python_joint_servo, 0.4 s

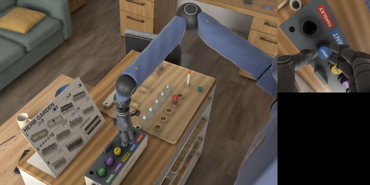R joints 109 12 -113 101 -68 15 34, 716 70 133, -1 0 -100, -82 58 0, 23, tips 0 -24 176, 15 22 178, -15 21 178. Torso joints 667. Base. Camera 131 930 1407, 37 -63 -68, -86 -51 0
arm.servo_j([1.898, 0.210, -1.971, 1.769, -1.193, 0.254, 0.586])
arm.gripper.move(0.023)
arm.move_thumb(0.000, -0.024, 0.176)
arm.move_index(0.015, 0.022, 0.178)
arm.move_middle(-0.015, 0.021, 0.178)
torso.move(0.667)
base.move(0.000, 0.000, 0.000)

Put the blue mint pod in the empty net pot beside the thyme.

arm.servo_j([1.888, 0.208, -1.974, 1.767, -1.188, 0.242, 0.586])
arm.gripper.move(0.032)
arm.move_thumb(0.000, -0.029, 0.177)
arm.move_index(0.015, 0.026, 0.178)
arm.move_middle(-0.015, 0.026, 0.178)
